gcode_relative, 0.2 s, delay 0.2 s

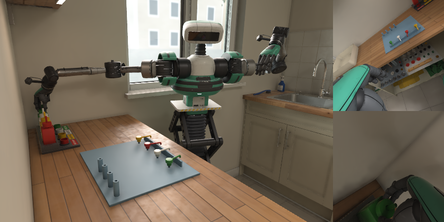R 11 -882 132, 1 -1 -100, -75 -66 0, 31, tips 15 24 124, 24 69 125, 6 70 125, -10 42 56, -22 41 51. L 298 236 338, 0 0 -100, -46 89 0, 96, tips 15 12 123, 21 -106 124, 4 -106 125, -13 -107 122, -28 -104 102. Base. Camera 1295 -510 438, -94 23 -26, 24 97 0

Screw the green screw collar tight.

T1 G91 G1 X0.3 Y-0.4 Z-0.2 A0.0 B0.0 C0.8 S33.0
T1 M100 (thumb) -0.1 -4.6 0.6
T1 M100 (index) 0.4 3.4 0.1
T1 M100 (middle) 0.0 4.2 0.6
